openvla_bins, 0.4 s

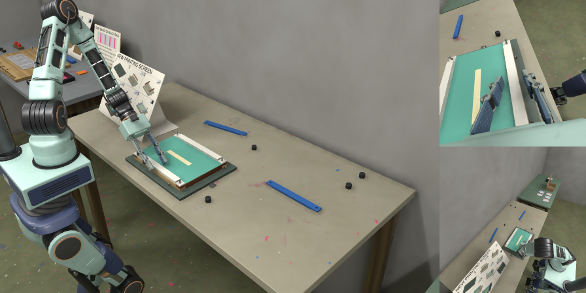R -234 55 1499, 53 84 -13, -74 38 -56, 46. Base. Camera 879, -4 -85 -52

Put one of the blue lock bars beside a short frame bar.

133 112 114 128 128 128 85 128 128 128
